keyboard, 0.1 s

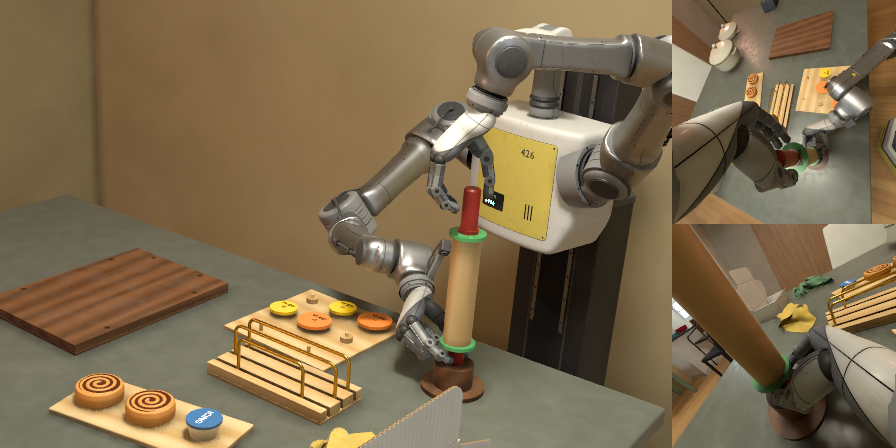R 237 759 1494, 64 47 -61, -70 3 -71, 14, tips 15 28 134, 17 66 136, 7 49 68, -11 47 60. L 240 477 1503, 35 93 3, 93 -35 5, 42, tips 14 -21 134, 25 -79 135, 6 -80 136, -11 -80 131. Base. Camera 822, 2 34 94, 100 -5 0

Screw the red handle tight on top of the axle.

R> x14 L> a1 s1 q12 x1
